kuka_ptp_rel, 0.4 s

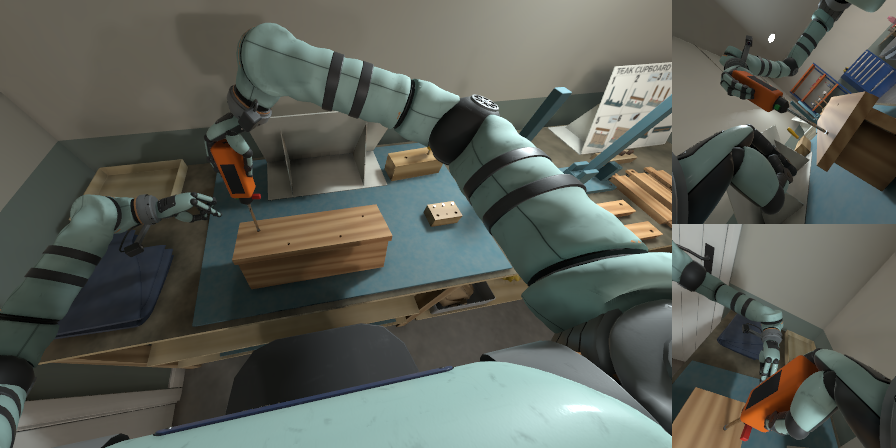R joints 88 25 -58 82 114 -78 33, 451 119 294, -22 7 -97, 40 92 -2, 34, tips 7 13 104, 20 59 105, 9 62 107. L joints 25 49 -16 88 146 -75 -56, 469 209 155, 13 -63 -77, -16 75 -64, 0, tips 18 -37 68, 15 -39 104, 5 -36 63. Torso joints 299. Base. Head -10 52. Camera 100 -12 596, 55 -11 -83, -17 -98 1

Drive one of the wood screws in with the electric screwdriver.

R: PTP_REL {A1 -0.22, A2 0.12, A3 -0.06, A4 0.29, A5 -0.20, A6 0.13, A7 0.04}
R: GRIP(19.5)
